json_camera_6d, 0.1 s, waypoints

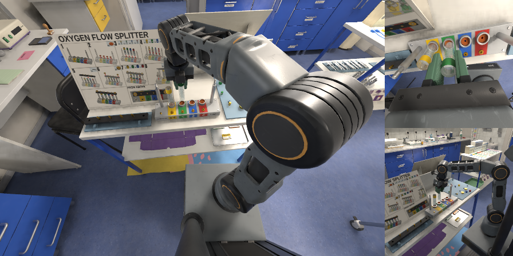R -46 -176 510, -1 36 93, 99 -10 5, 23. Base. Camera 495, 0 -52 -86
{"arm": {"position": [-0.046, -0.176, 0.510], "rotation": [-0.110, -0.929, 0.353, 0.994, -0.099, 0.052], "gripper": 0.023}, "base": [0.000, 0.000, 0.000]}

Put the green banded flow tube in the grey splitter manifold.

{"arm": {"position": [-0.049, -0.173, 0.511], "rotation": [-0.110, -0.930, 0.351, 0.994, -0.097, 0.055], "gripper": 0.013}, "base": [0.001, 0.000, 0.000]}
